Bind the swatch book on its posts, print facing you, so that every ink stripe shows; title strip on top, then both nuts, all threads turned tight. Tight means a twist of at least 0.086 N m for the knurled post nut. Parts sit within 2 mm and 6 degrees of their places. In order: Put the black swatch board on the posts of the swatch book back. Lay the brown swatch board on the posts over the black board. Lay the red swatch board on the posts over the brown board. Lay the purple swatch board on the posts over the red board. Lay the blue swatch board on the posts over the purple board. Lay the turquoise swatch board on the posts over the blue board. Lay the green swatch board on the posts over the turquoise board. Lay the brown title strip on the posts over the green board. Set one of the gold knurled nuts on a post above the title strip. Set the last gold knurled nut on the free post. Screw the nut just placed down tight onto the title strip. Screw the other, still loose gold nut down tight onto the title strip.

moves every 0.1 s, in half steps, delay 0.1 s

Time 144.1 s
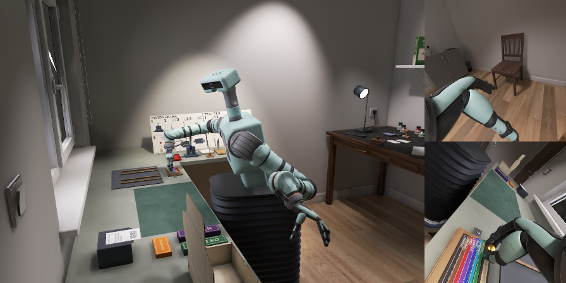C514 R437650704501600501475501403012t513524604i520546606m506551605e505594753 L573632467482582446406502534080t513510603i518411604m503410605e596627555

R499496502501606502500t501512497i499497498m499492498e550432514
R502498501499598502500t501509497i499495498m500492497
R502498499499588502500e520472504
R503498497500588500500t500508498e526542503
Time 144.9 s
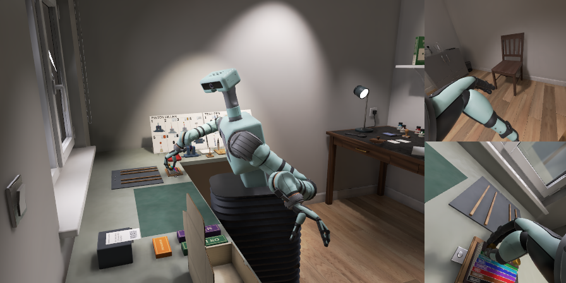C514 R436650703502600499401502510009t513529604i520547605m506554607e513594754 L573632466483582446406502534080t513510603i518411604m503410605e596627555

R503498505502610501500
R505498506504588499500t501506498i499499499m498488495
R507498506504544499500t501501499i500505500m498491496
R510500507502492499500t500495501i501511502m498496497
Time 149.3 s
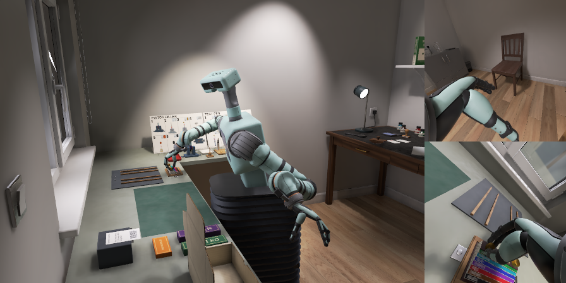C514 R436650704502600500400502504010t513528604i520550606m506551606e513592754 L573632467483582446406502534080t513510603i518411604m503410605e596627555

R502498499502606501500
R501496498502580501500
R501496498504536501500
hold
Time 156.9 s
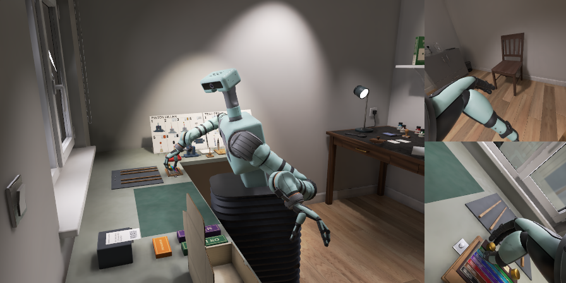C514 R437650704494600499409494459021t513523604i520556605m506556605e517585755 L574632467483582446406502534080t513510603i518411604m503410605e596627555

R498496501501466502500
hold
R502496501
Rt500503500i500497500m500496500
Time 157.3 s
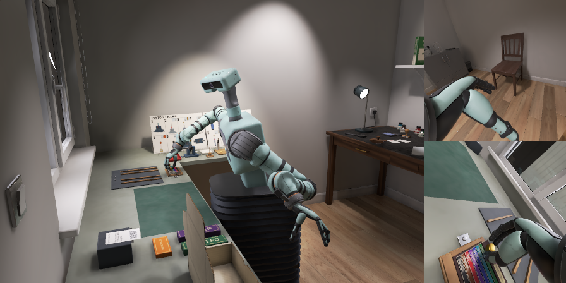C514 R436650704494600498425494434021t513523604i520556605m506556605e512576754 L573632466483582446406502534080t513510603i518411604m503410605e596627555

Rt500505500i500495500m500495500
Rm500495500
Rt500504500i500495500m500495500
Rt500499500i500495500m500500499
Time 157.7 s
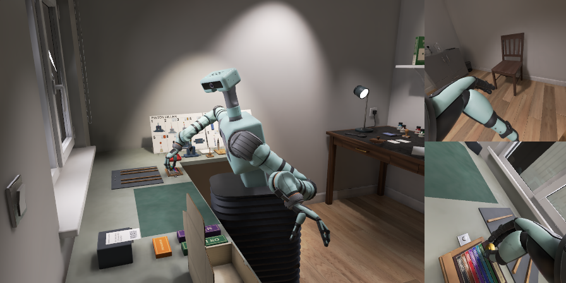C514 R436650704494600498425494434013t513526604i520552605m506552606e512576754 L573632466483582446406502534080t513510603i518411604m503410605e596627555

Ri500495500m500500499
hold
Rt501510497i499496498m499494498
Rt501516495i498494497m499491497
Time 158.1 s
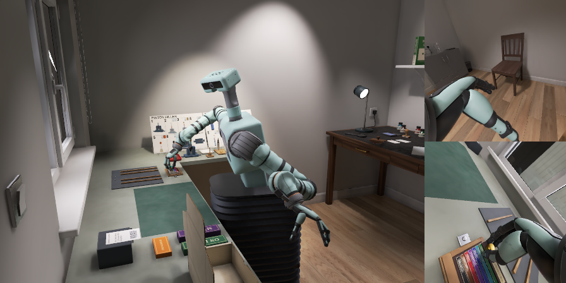C514 R436650704494600498425494434011t513526604i520548606m506552605e512576754 L573632466483582446406502534080t513510603i518411604m503410605e596627555

Rt501511497i499496498m500494498
R502496501500506500500t501512497i499495498m500494498
R502498501498526499500t500513496i499494498m500493497e504500499
R502498499498546499500t500514496m499492497
R501498498498554499500t500515495m499491496
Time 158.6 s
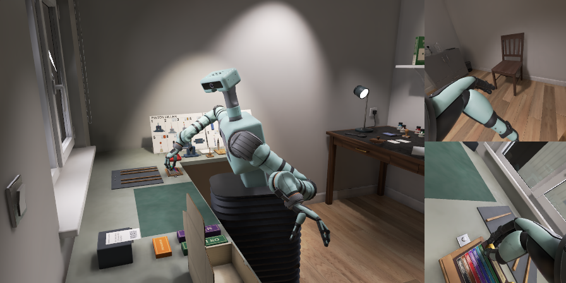C514 R437650704494600498419494441008t513528604i520547605m506551605e512575754 L573632466483582446406502534080t513510603i518411604m503410605e596627555

R500496500496556501500t502517494i498494497m499488495
R499496502496552501500t502514495i498495498m500489496
R499498502498546499500t502513495i499496498
R500498500498542499500t502514495i499495498m500489495
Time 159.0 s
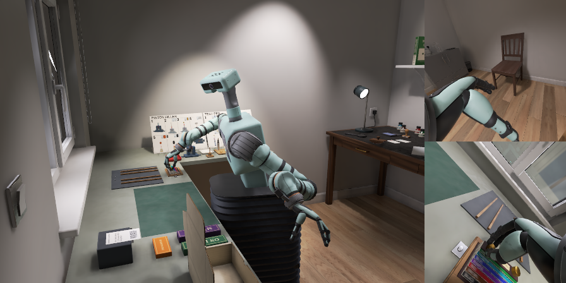C514 R437650703494600498402493483008t512529604i520547604m505552606e518592755 L574632466482582446406502534080t513510603i518411604m503410605e596627555

R500498500496540499500t502517494i499494498e496544493
R502498501498534499500t502513496i499496499m499490495
R502498501498528499500
R502498501498516499500t503513495
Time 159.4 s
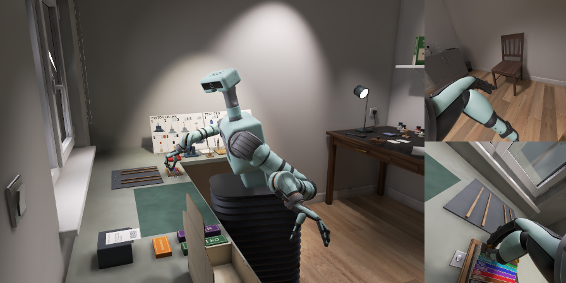C514 R436650703493600498401494509008t511528604i520546605m506552606e517599753 L573632466483582446406502534080t513510603i518411604m503410605e596627555

R502498501500504500500t503516495i498495498m499488495
Rt504517494m499488494
Rt503518493i498494498m499487494
R501500502t501513495i499495498m499490495
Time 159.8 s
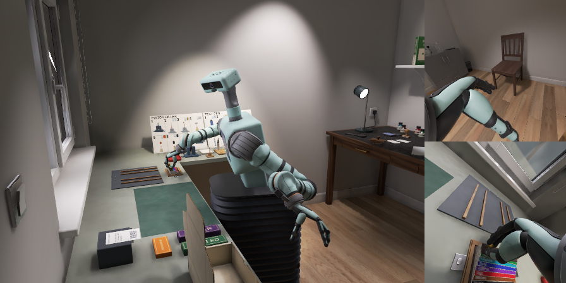C514 R436650703493600498401494515006t514530604i520546605m506552606e516601753 L573632466483582446406502534080t513510603i518411604m503410605e596627555

Rt499503499i500499500m500497499
Rt499499500i500501500m500501500
Rt499498500i500502500m500501500
Rt499498500i500502500m500502500
Rt499497500i500502500m500502500
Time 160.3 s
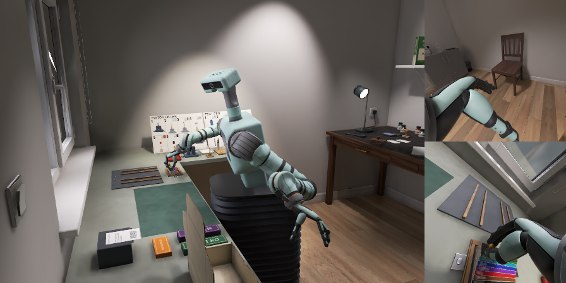C514 R436650703493600498401494515011t514527604i520548605m506554606e516601753 L573632466483582446406502534080t513510603i518411604m503410605e596627555

Rt499495500i500507500m500504500
Rt499495501i500508500m500502500
Rt499497500i500508500
Ri500503500
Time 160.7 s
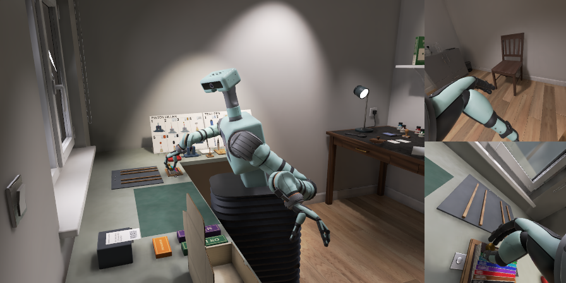C514 R436650704493600498401494515021t513523604i520555605m506557606e516601753 L573632467483582446406502534080t513510603i518411604m503410605e596627555

R501496498500492500500m499499499
R502496501502466501500i500499500
R502498501504438501500
R502498501504426501500
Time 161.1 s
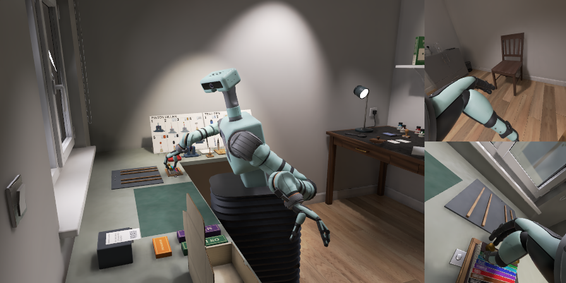C514 R436650704494600498401494490021t513522604i520556605m505556605e518594754 L573632466483582446406502534080t513510603i518411604m503410605e596627555

R502496499504426501500
R501496498504434501500
R500496500504440501500e452400486
R498494501501454502500
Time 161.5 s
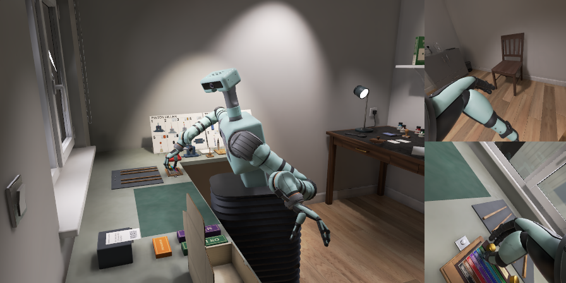C514 R437650703494600499416494446021t513522604i520556605m505556605e513577754 L573632467483582446406502534080t513510603i518411604m503410605e596627555

R498496501499480502500
hold
hold
R502496499t500504500i500496500m500496500
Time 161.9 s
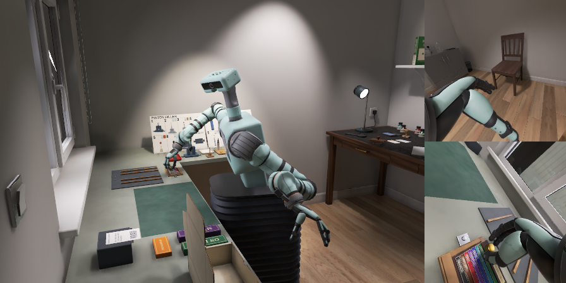C514 R436650704493600498425494435021t513522604i520556605m505556605e509570753 L573632467483582446406502534080t513510603i518411604m503410605e596627555

hold
Ri500496500m500496500
Rt500501500i500496500m500496500
Rt500498500i500496500m500496500
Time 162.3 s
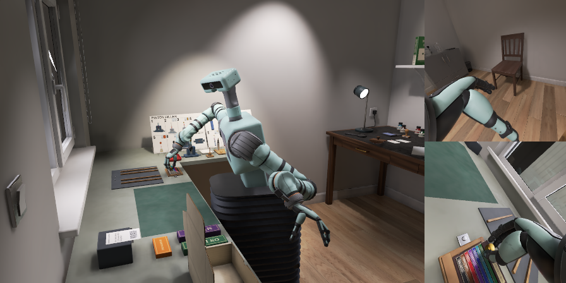C514 R436650704493600498425494435014t513525604i520552605m505552605e509570753 L573632467483582446406502534080t513510603i518411604m503410605e596627555

Ri500495500m501500500
Ri500495500m500501500
Ri500495500
Rt500503499i499499499m500497499
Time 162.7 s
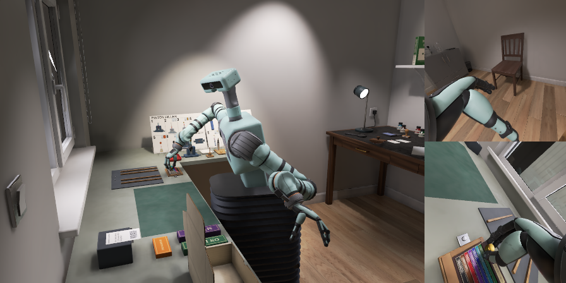C514 R436650704493600498425494435013t513524604i521548606m505552605e509570753 L573632466483582446406502534080t513510603i518411604m503410605e596627555

Rt501512497i498495497m500493497
Rt502519494i497492496m500490496
Rt501514496i498493497m499493497
R502498501500510500500e504502501
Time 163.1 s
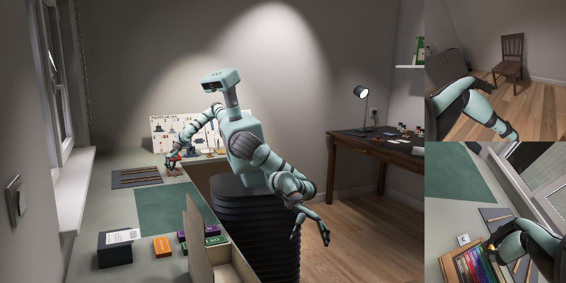C514 R436650704493600498425494435009t513527604i520547605m506550605e509570753 L573632466483582446406502534080t513510603i518411604m503410605e596627555

R502498499499532498500t501512496e521532508
R502498499496550499500t501513496m500492497
R501498502498556501500t502515495i499493498m500490496
R501498504498556499500t502516494i499493497m500489494
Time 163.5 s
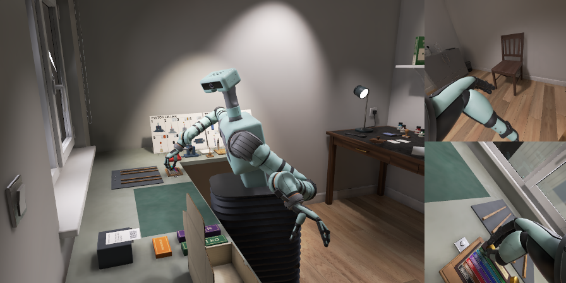C514 R437650703494600498408494462008t513528603i519546604m505551606e516582755 L573632466483582446406502534080t513510603i518411604m503410605e596627555

R499498502496552499500t502517494i499492497m499487494
R500498500496546501500i498490496m499486493
R499498502498540499500t502518493i498492497m500486494
R501500502498538499500
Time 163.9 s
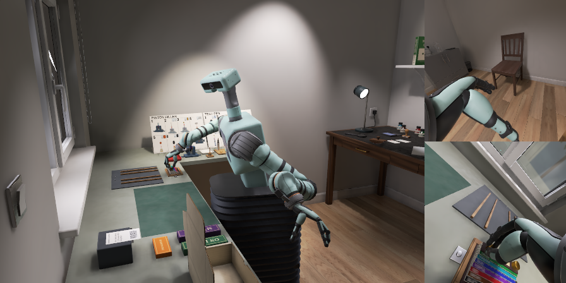C514 R436650703493600498400493494005t514529603i520543604m504550605e518592754 L573632466483582446406502534080t513510603i518411604m503410605e596627555

R501502502498534499500
R501504502499524498500t501514495i498494498m498488495
Rt501515494
Rt501510497i499497499m498490496
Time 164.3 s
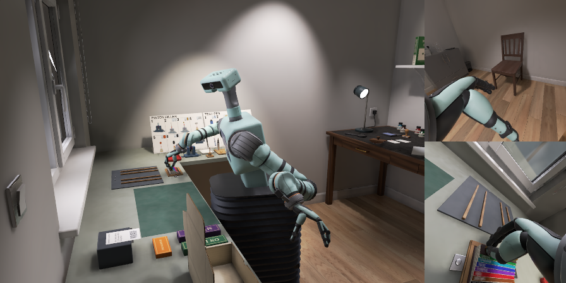C514 R436649703493600498401493515001t513532603i520542604m506550605e515599753 L573632466483582446406502534080t513510603i518411604m503410605e596627555

R503506503500500500500t501511496i499496498
Rt501512495m499489495
Rt501510497i499496499m499490496
Rt500505498i499498499m500494498
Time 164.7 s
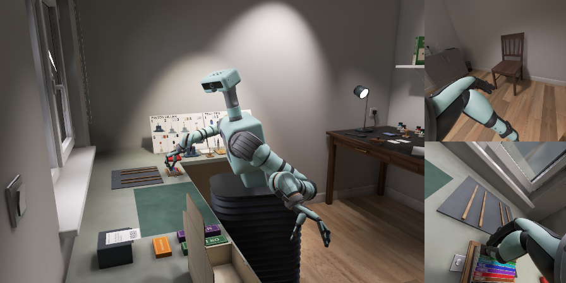C514 R436649703492600498401492515001t513532603i520541604m505550606e515599753 L574632466482582446406502534080t513510603i518411604m503410605e596627555

Rt500501500i499500500m500499500
Rt500499500i500501500m500501500
Rt500498500i500502500m500502500
Rt500497500i501503500m500502500
Rt500496500i500504500m500502499
Rt499491501i501512501m500505499
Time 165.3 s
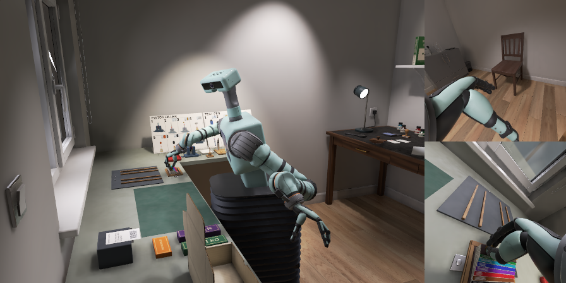C514 R436649703492600498401493515004t514531602i520543603m505553606e515599753 L574632466482582446406502534080t513510603i518411604m503410605e596627555

Rt499489502i501515501m500505499
R501502504501500498500t499490502i501517502m500503500
Rt500497501i500508501m500500501
R502498499500486500500t500501501i499500501
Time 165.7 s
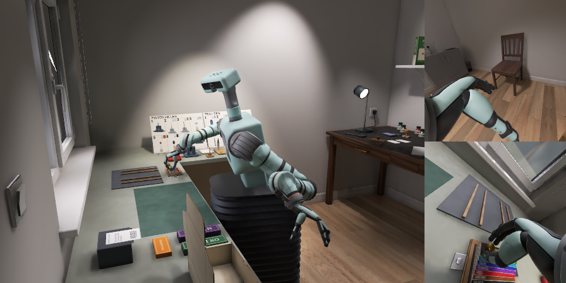C514 R436650704493600498401493516023t513521604i521557605m505558605e515599753 L573632467483582446406502534080t513510603i518411604m503410605e596627555

R502498499502454501500m500499500
R502496499504432499500t500502500i500497500
R502496501506426500500
R500496500504430501500
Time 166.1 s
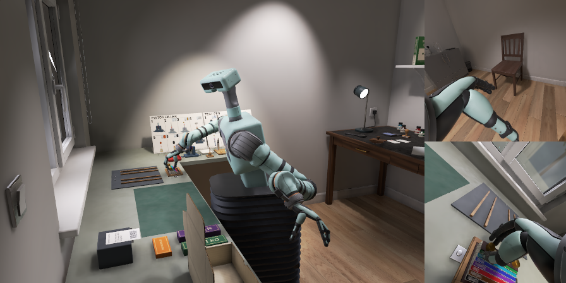C514 R437650704494600498401494486022t513522605i520557605m505557605e517590755 L573632466483582446406502534080t513510603i518411604m503410605e596627555

R501496498501440502500e465404492
R501498498502448501500e449404481
R498496499502460501500
R498494501499480502500
